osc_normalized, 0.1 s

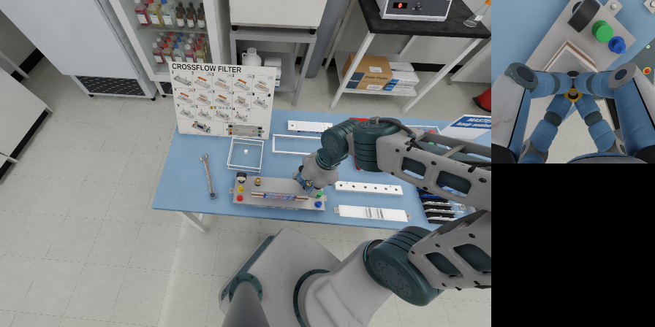R 309 220 137, 0 0 -100, -84 -55 0, 11, tips 0 -15 156, 15 0 156, 0 15 156, -15 0 156. Base. Head 43 62. Camera -13 207 744, 34 32 -89, 69 -73 0

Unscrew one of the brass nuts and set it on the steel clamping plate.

[0.000, 0.000, 0.000, 0.003, -0.009, 0.064, 1.00, 0.000, -0.088, 0.063, 0.131, 0.000, 0.106, 0.000, 0.137, 0.119, -0.131, 0.000, 0.106, 0.000, 0.000, 0.000, 0.000, 0.000]
